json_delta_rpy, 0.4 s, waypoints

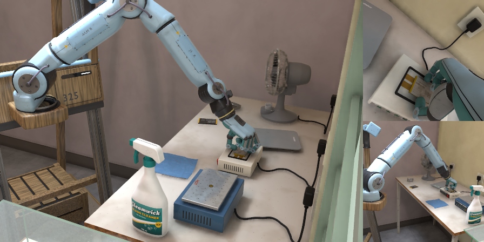R 770 430 44, 1 0 -100, 89 47 1, 21, tips 16 21 107, 17 71 108, 6 44 70, -10 40 62, -21 40 56. Camera 1583 -497 692, -71 58 -40, 62 78 3

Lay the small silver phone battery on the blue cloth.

{"arm": {"position": {"x": -4.4, "y": -5.8, "z": 12.6}, "rotation": {"roll": 0.0, "pitch": 0.0, "yaw": 3.1}, "grip": 0.07, "thumb": {"thumb_x": 0.0, "thumb_y": 4.4, "thumb_z": -1.4}, "index": {"index_x": 0.1, "index_y": -4.2, "index_z": -0.6}, "middle": {"middle_x": 0.0, "middle_y": 0.0, "middle_z": -4.4}, "ring": {"ring_x": 0.0, "ring_y": 0.9, "ring_z": -3.3}, "little": {"little_x": -0.1, "little_y": 0.5, "little_z": -2.4}}}
